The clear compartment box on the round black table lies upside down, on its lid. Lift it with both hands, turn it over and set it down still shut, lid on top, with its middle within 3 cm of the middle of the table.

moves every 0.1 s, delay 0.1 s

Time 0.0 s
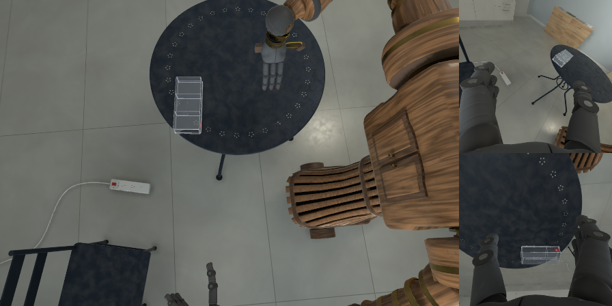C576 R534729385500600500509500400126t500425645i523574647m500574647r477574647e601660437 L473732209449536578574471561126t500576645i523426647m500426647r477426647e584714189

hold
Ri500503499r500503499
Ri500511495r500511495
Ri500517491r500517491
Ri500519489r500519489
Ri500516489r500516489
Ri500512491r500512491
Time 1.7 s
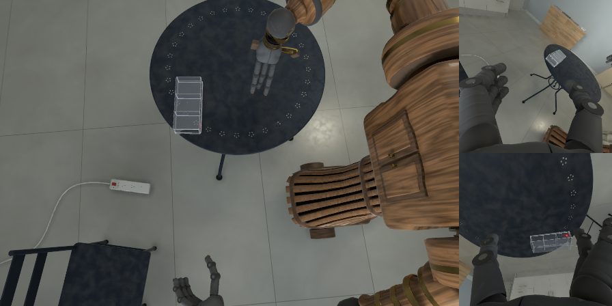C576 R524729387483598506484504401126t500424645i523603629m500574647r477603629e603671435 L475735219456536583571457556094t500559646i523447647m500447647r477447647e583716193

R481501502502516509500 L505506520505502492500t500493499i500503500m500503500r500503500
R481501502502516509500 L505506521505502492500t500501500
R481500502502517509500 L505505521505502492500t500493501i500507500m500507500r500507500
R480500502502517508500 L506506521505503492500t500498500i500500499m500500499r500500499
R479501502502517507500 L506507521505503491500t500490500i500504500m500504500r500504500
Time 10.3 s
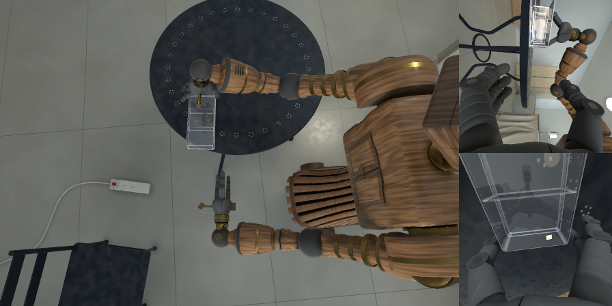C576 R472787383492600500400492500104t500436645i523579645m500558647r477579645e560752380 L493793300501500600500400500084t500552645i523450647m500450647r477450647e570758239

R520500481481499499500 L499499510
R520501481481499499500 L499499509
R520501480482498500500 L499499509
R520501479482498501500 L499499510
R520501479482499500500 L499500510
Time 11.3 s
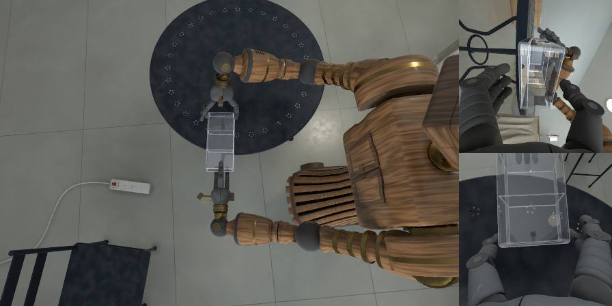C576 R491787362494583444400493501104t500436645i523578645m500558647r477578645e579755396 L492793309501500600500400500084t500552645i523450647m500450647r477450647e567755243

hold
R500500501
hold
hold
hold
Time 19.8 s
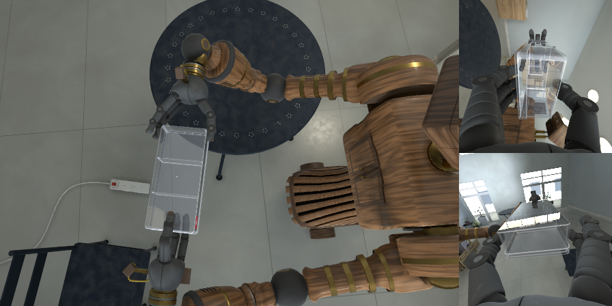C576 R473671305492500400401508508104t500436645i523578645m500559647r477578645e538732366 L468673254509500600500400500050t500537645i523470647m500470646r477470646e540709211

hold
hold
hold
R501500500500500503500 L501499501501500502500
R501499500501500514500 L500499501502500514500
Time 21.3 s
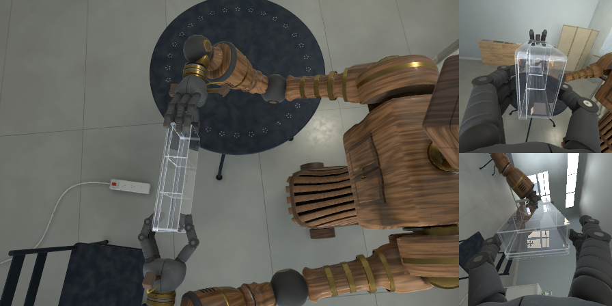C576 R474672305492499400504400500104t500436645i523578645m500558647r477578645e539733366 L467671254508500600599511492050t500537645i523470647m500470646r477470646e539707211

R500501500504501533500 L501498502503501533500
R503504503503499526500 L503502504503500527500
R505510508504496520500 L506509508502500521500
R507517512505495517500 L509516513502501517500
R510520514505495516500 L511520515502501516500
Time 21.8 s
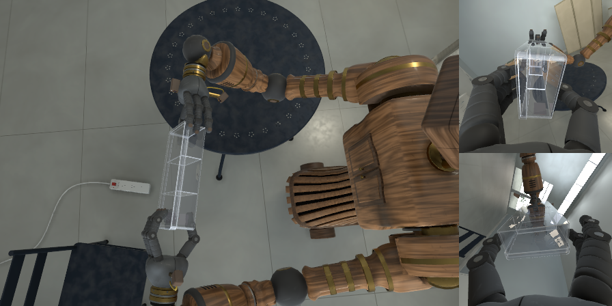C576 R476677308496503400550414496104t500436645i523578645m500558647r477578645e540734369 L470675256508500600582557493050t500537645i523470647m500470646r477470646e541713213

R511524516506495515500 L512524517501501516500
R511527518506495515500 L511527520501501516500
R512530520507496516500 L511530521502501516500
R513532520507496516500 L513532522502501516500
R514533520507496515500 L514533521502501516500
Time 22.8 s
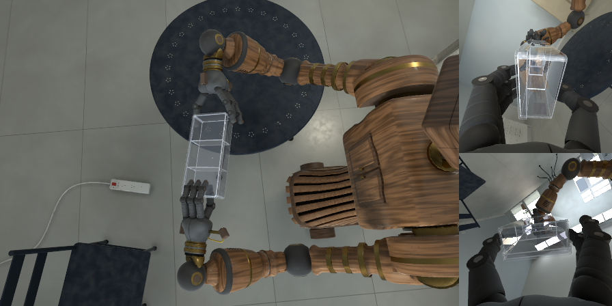C576 R489713330503528404590457490104t500436645i523578645m500558647r477578645e559744391 L483711279511500599536593496050t500537645i523470647m500470646r477470646e556745227

R513536518507499511500 L513537519501501511500
R514536518507499510500 L513536520501501511500
R514536518508499509500 L513535520501501511500r500512497
R512537517508499508500 L512537518501501509500
R511537515507499508500 L511538516501501508500
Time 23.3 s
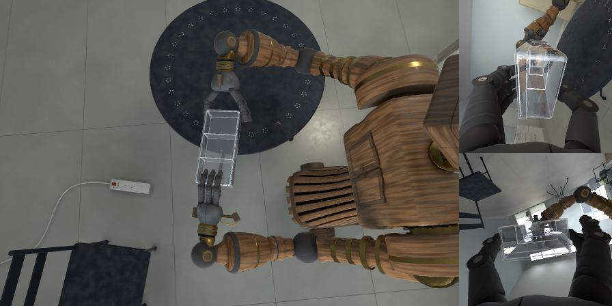C576 R497734341498541409596477487104t500436645i523578645m500558647r477578645e575747404 L490733290513500599516599498050t500537645i523470647m500470646r477470646e565754236

R512537515507500508500 L510538516501501508500t500477495
R512538515508500507500 L511539517501501508500
R512538516507500505500 L511539517501501507500
R511538515507500504500 L509539516501501505500
R511539514507500503500 L509539515500501504500
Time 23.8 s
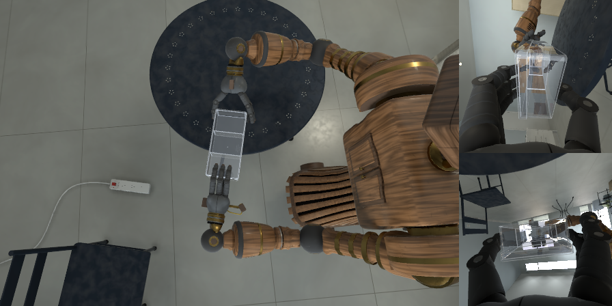C576 R503756349493552415599491486104t500436645i523578645m500558647r477578645e589746412 L495755299514500599502600500050t500537645i523470647m500470646r477470646e573759242

R510539513506501501500 L508539514500501502500
R510540512506501500500 L508540514500501501500
R509540510506500499500 L508540512
R508540509506500499500 L507540510500501500500
R506537507506501499500 L505537509
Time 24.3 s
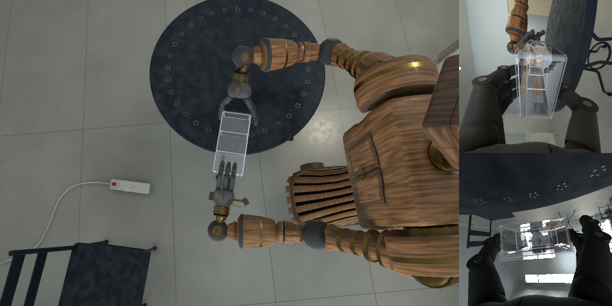C576 R508779356492561421599493484104t500436645i523578645m500558647r477578645e597749412 L500778305516500599500600500050t500537645i523470647m500470646r477470646e574760244

R504530506505501499500 L502530507
R503523504504500499500 L502522505
R502516501503500499500 L501515503499501500500
R502510500 L501510501
R501506499502500500500 L500506500
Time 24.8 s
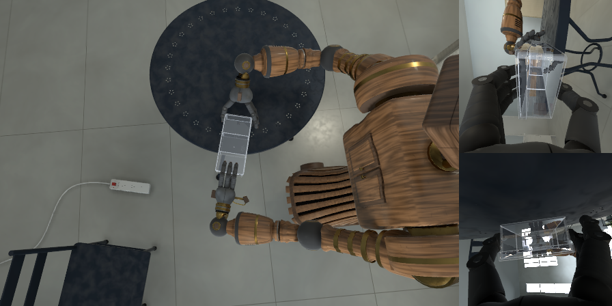C576 R509791358492566425598492483104t500436645i523578645m500558647r477578645e599753409 L500790308517500599500600500050t500537645i523470647m500470646r477470646e569756244

R500503499 L500504500
hold
R500500499 Li500513497
R501500500
R501500500
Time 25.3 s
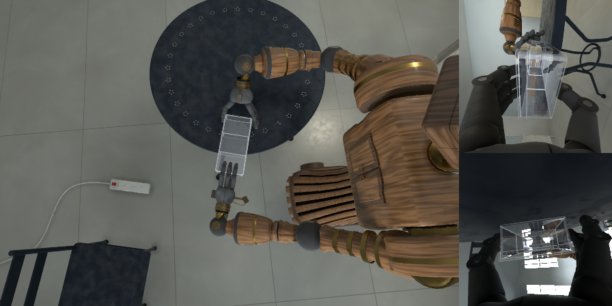C576 R509792359492566426598493483104t500436645i523578645m500558647r477578645e600753408 L500791308517500598500600500050t500537645i523470647m500470646r477470646e568756244

R500500499 L500499500
R499500499 L500500499t500486498i500508499m500507499r500507499
R500500500 L500500498t500498500i500501500m500501500r500501500
R500500501 L500500497t500501500i500499500m500499500r500499500
R500501502 L499500497t500502500i500498500m500498500r500498500
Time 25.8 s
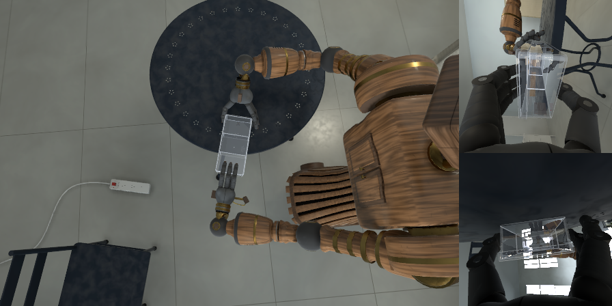C576 R509792358492566426598493483104t500436645i523578645m500558647r477578645e599753408 L500791307517500599500600500053t500539645i523469647m500469647r477469647e568756243

R498501505500501499500 L499500494t500503500i500496500m500496500r500497500
R493500510500504499500 L498500490t500506500i500491500m500491500r500491500
R488500518501508500500 L497500484t500514500i500484500m500484500r500483500
R486500526501514500500 L495499475t500520500i500478500m500478500r500477500
R488500529500518499500 L494499468t500526500i500474500m500474500r500474500
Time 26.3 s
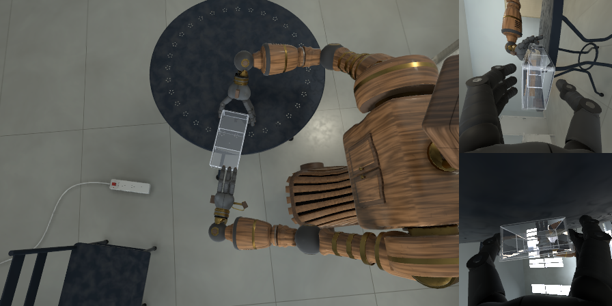C576 R504792366483567427596493471105t500436645i523578645m500558647r477578645e600750412 L498791299517500599500600500081t500551646i523453647m500453647r477453647e567755239

R494500526500519499500 L496499466t500523499i500473499m500477500r500477500
R498500522500519500500 L496499469t500516499
R501500519500519500500 L494500474t500509499m500489499r500490499
R503501517500519500500 L495500481
R505501514500519500500 Lr500497500
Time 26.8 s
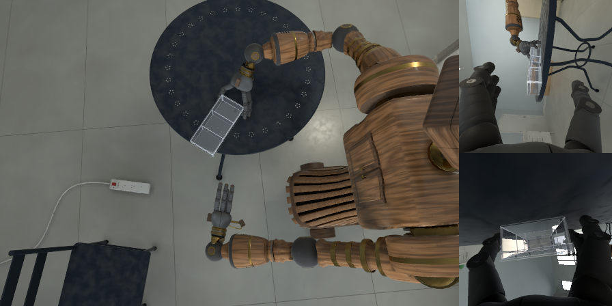C576 R502792378459567438579493440105t500436645i523578645m500558647r477578645e610736424 L496791284517500599500600500126t500575645i523426646m500426647r477427646e562751230

R507500512500519499500
R507501511500519499500 L500500500
R507501509500518500500 L500500500
R507500506500516500500
R506501504500514499500
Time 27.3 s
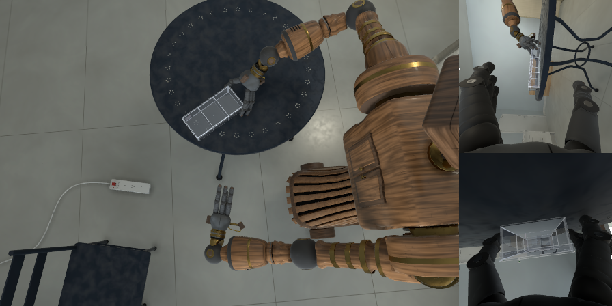C576 R505792384440567456554493416105t500436645i523578645m500558647r477578645e615719433 L496791283517500599500600500126t500576645i523426646m500425646r477426647e562751230

R505501504500512499500 L500500500
R505500504500510500500
R504501503500510500500
R504501503500510499500
R505500504500510499500
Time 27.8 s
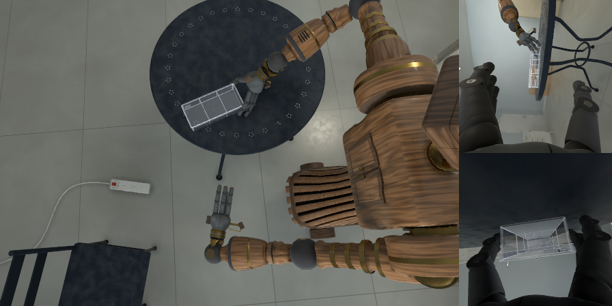C576 R507792385433567468537493407105t500436645i523578645m500558647r477578645e614711436 L496791283517500599500600500126t500576645i523426646m500425646r477426647e562751230

R506500504500511500500 L501499500
R505501504500512500500
R504500503500513499500
R505500504500515499500
R506500506500518500500
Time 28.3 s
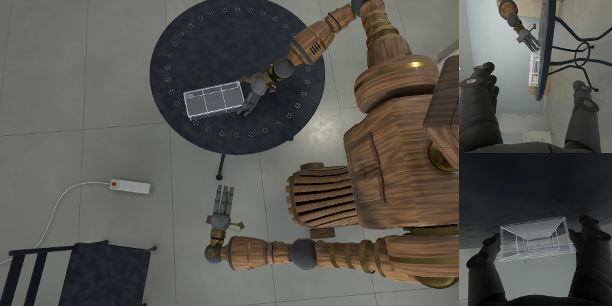C576 R510792387427567484515493401105t500436645i523578645m500558647r477578645e617712436 L496791283517500599500600500126t500576645i523426646m500425646r477426647e562751230

R508500507500519500500
R509500507500520500500
R510500508500520500500
R511500509500519500500
R512500511500519500500
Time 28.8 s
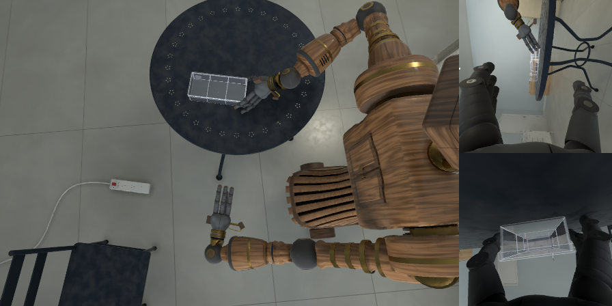C576 R515792392426567511479493403105t500436645i523578645m500558647r477578645e626725430 L496791283517500599500600500126t500576645i523426646m500425646r477426647e562751230

R514500514500519500500
R517500517500519500500
R520500519500518500500
R521500521499515500500
R519500521500511500500
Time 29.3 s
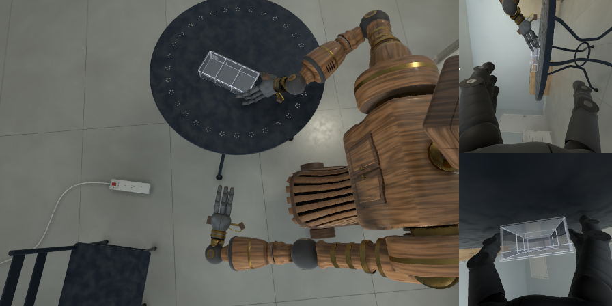C576 R525792402434567535448492415105t500436645i523578645m500558647r477578645e629725429 L496791283517500599500600500126t500576645i523426646m500425646r477426647e562751229

R515500516500507499500
R510500510500504499500
R505500505500502500500
hold
hold
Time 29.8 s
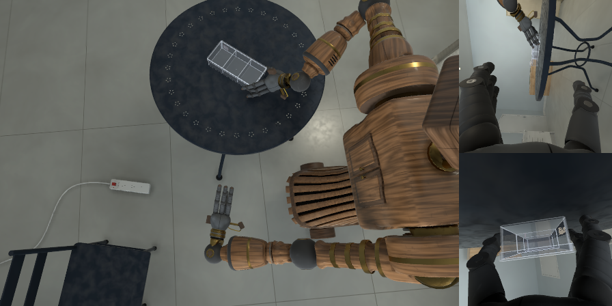C576 R529792407437566540442493419105t500436645i523578645m500558647r477578645e623713435 L496791283517500599500600500126t500576645i523426646m500425646r477426647e562751230

hold
hold
hold
L501500499
R501500500
